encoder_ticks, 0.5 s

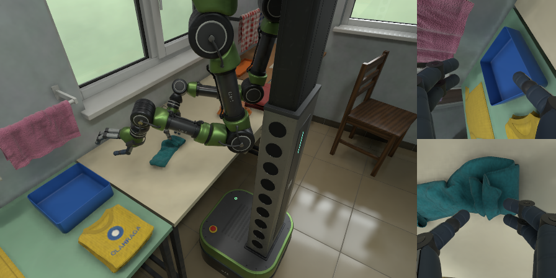R joints -34 3 97 39 -77 119, 406 96 220, 0 8 -100, 8 -99 -8, 43, tips 0 -31 146, 12 30 147, -12 30 147. L joints 38 -21 136 10 -92 1, 415 435 376, 78 45 -44, -29 -37 -88, 70, tips 0 44 146, 12 -44 147, -12 -43 147. Torso joints 658. Base. Camera -327 809 979, 46 -63 -62, -82 -57 -3
1656,2083,3152,2488,1170,3400,43,0,-31,146,12,30,147,-12,30,147,2479,1813,3601,2159,996,2055,70,0,44,146,12,-44,147,-12,-43,147,658,0,0,2048

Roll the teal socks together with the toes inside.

1754,2039,3177,2571,1136,3303,35,0,-27,145,12,26,147,-12,26,147,2479,1814,3600,2159,996,2056,70,0,44,145,12,-44,147,-12,-44,147,658,0,0,2048
